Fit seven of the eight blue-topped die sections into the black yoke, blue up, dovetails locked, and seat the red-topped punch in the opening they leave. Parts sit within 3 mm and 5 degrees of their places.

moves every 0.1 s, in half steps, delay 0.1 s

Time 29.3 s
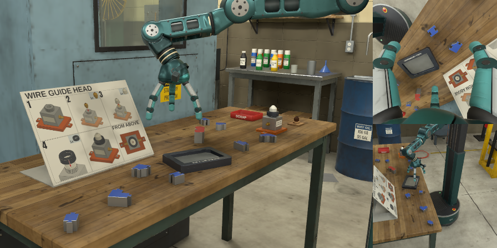C513 R493563553500600500409500542148t500416653i573542653m427542653e539485567

hold
R498500502
R492502509502504502500
R482504521503510507500
R467504535504516511500
R459506547505522515500
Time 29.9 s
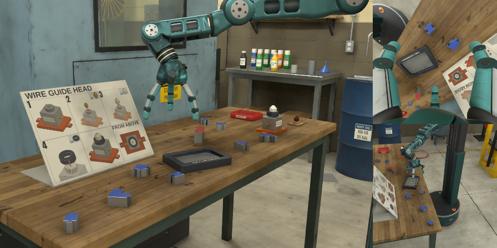C513 R490563556497600502411497546148t500416653i573542653m427542653e539487568

R454506561505528517500e508540534
R451502568504532521500e507550538
R456502577506536521500
R461498580506536523500
R469496580506536521500
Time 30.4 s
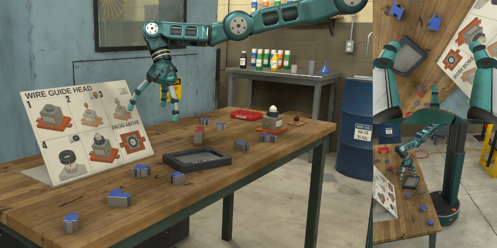C513 R478564574482598510430480568148t500416653i573542653m427542653e541498577

R476494575504534521500
R484492566503530519500
R492492555501524514500
R497492540502518511500
R500494524503512507500
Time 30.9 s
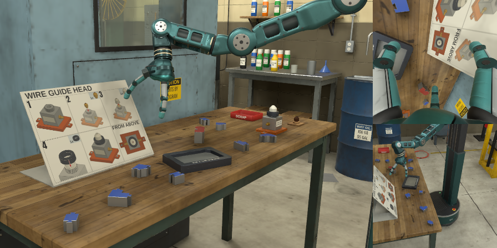C513 R473562592470594519455469584148t500416653i573542653m427542653e546510586

R500498512501506504500
R499500504
R500500500500500500500
hold
Rt500501500i499500500m501500500
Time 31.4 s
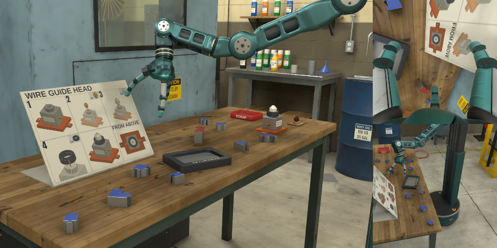C513 R473562594469593520459467585148t500416653i573542653m427542653e548513588

R507500507500506500500t500507500i494497500m506497500
R517500519498518498500t500512500i490494500m510494500
R535500543497536495500t500511500i490494500m510494500
R555496567495556495500t500509500i491495500m509495500
R573498588491574494500t500506500i491495500m509495500
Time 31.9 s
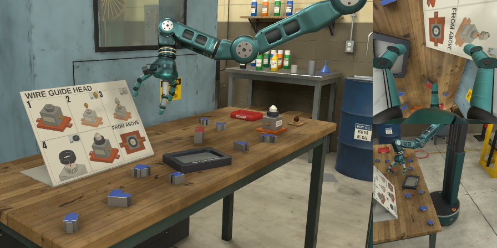C513 R478561600475594524475469592127t500428653i562536653m438536653e550516589

R588500599489584492500t500505500i491495500m509495500
R596502601489588494500t500505500i491495500m509495500
R601504595489588496500t500506500i491495500m509495500
R606508588488586498500t500508500i490494500m510495500
R611510585488584500500t500508500i490494500m510494500
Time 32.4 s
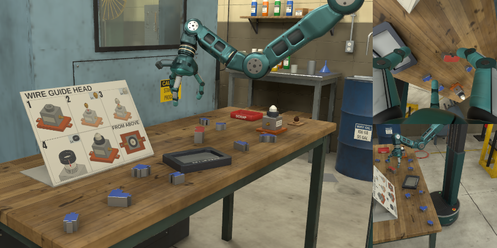C513 R502562625499597524545479587102t500437653i550529653m450529653e563530601

R614514578489582502500t500508500i490494500m510494500
R619516572489580502500t500508500i490494500m510494500
R622518565491578503500t500508500i490494500m510494500
R625522561493574505500t500508500i495497500m505497500
R628526556495572507500t500511500i495497500m505497500
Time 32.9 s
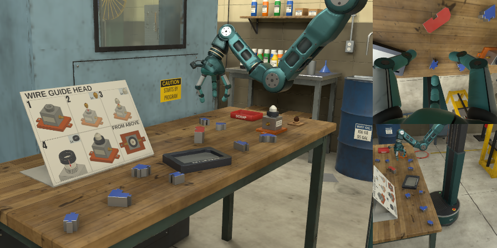C513 R534566645509599511593488535071t500449653i535520653m465520653e584543609

R629530552495570507500t500512500
R628536545495568507500t500505499i492495498m508495498
R626542543497564506500t500501500i499499500m501499500
R623552539499560506500t500503500
R618562535499558506500
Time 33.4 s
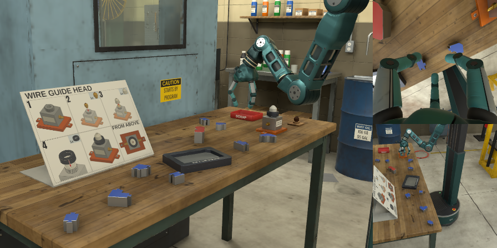C513 R567575657505600501597496475056t500459653i529517652m471517652e606554605

R598568530501548506500
R573570521501536504500
R546564514502524500500
R527554509500514498500
R513540504
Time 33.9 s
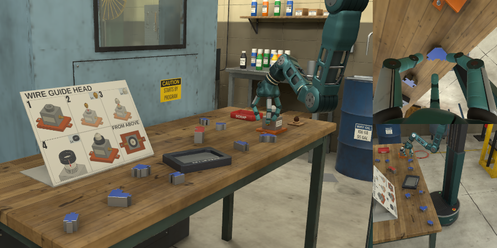C513 R588592663500600500582500442056t500463653i531518653m469518653e618558595

R506528501502502500500
R502518500
R500514500
hold
hold
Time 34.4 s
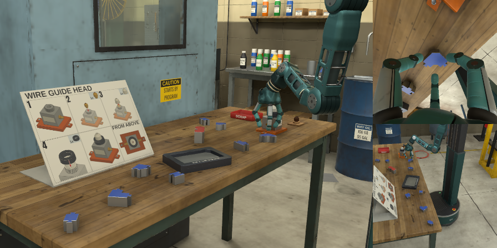C513 R589598664500600500581500441056t500463653i531518653m469518653e620559592

hold
R500510498t500505500i496498500m504498500
R503522494t500506500i495497500m505497500
R503534494500502500500
R501540496t500506500i495497500m505497500
R500536498t500506500i495497500m505497500
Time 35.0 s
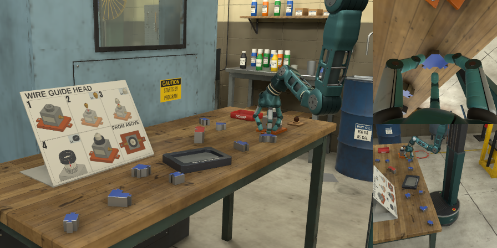C513 R589602663500600500581500441046t500469653i527516653m473516653e620559590

R500526498t500506500i495497500m505497500
R500514500t500506500i499499500m505497500
Rt500507497i491495496m509495496
Rt500520491i475485486m525486486
Rt500530482i462478472m537478472
